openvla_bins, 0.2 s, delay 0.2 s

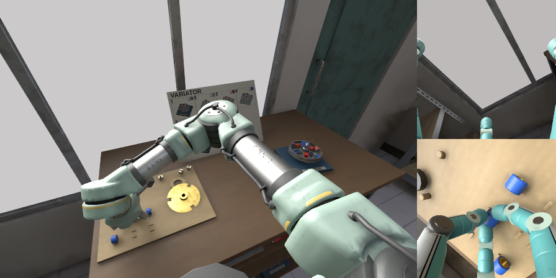R -237 230 553, -17 50 85, 34 84 -43, 9, tips 0 -7 146, 14 7 146, -12 6 146. L -523 81 112, -31 -50 81, 95 -14 28, 142, tips 0 82 147, 71 -41 147, -71 -41 147. Base. Head -30 36. Camera 546, 0 -81 -59

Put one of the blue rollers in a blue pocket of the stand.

136 108 118 130 125 124 0 128 128 128 128 128 128 129 128 128 128 128 128 128 128 128 255 128 128 128 128 128 128 128 128 128 128 128 128 128 128
